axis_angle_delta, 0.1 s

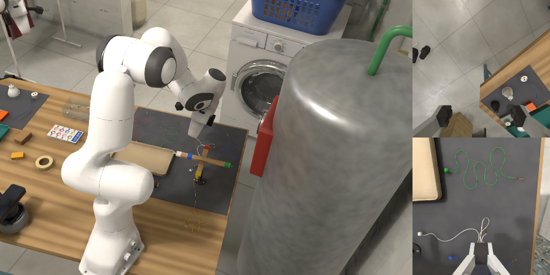R 578 -450 94, -1 21 -98, 100 4 0, 0. L 722 419 227, 6 -2 -100, -62 -79 -2, 80. Camera -525 -775 1218, 68 17 -72, 32 -95 7

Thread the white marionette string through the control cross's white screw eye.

right position: 0.0 0.0 0.0
left position: 0.0 0.0 0.0
